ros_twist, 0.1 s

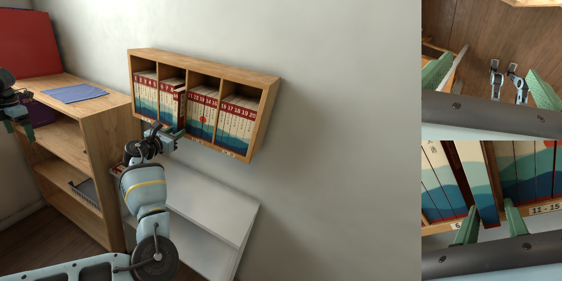R 731 -304 304, 99 -15 0, -15 -99 0, 36. L 505 249 222, 0 0 -100, 0 -100 0, 110. Base. Camera 128 -628 685, 82 25 -52, 36 -93 12

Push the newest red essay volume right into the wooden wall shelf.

right_twist: {linear: {x: -0.117, y: 0.034, z: 0.016}, angular: {x: 0.00, y: 0.00, z: 0.00}}
right_gripper: {position: 0.036}
left_twist: {linear: {x: 0.000, y: 0.000, z: 0.000}, angular: {x: 0.00, y: 0.00, z: 0.00}}
left_gripper: {position: 0.110}
cmd_vel: {linear: {x: 0.000, y: 0.000}, angular: {z: 0.00}}
